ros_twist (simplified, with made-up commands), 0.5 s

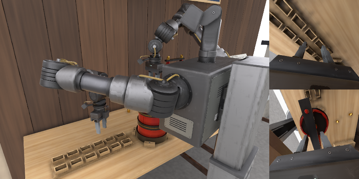R 341 -37 337, 0 0 -100, 98 -20 0, 42. L 466 245 113, 0 0 -100, 41 -91 0, 50. Base. Camera -227 657 631, 68 -65 -35, -69 -72 0

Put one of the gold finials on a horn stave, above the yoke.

right_twist: {linear: {x: 0.028, y: -0.009, z: 0.067}, angular: {x: 0.00, y: 0.00, z: 0.00}}
right_gripper: {position: 0.042}
left_twist: {linear: {x: 0.000, y: 0.000, z: 0.000}, angular: {x: 0.00, y: 0.00, z: 0.00}}
left_gripper: {position: 0.050}
cmd_vel: {linear: {x: 0.000, y: 0.000}, angular: {z: 0.000}}
